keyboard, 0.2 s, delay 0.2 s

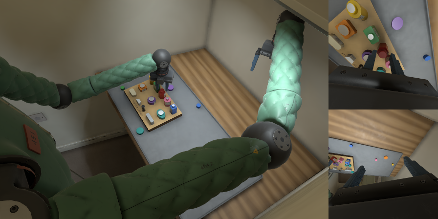R 411 717 678, -11 96 -25, 85 -3 -52, 110. L -19 980 823, 0 100 0, 98 0 -21, 38. Camera 1085, -1 82 57, 100 1 0

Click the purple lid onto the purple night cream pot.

R> w1 L> d17 f8 w29 z24
